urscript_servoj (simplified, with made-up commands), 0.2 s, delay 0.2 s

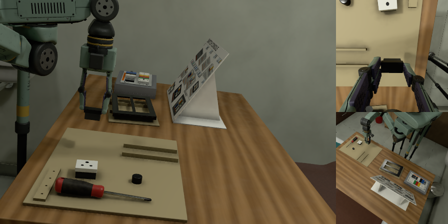R joints 99 109 -67 122 -62 99 -79, 528 -198 137, 0 -1 -100, -96 -30 0, 44. Torso joints 584. Base. Camera 939 -1144 454, -21 93 -29, 96 26 14
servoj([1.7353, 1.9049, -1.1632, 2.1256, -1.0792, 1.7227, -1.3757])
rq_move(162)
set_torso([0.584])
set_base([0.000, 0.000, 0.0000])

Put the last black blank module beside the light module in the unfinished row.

servoj([1.5323, 1.9566, -1.1056, 2.2564, -0.9835, 1.6568, -1.0299])
rq_move(185)
set_torso([0.585])
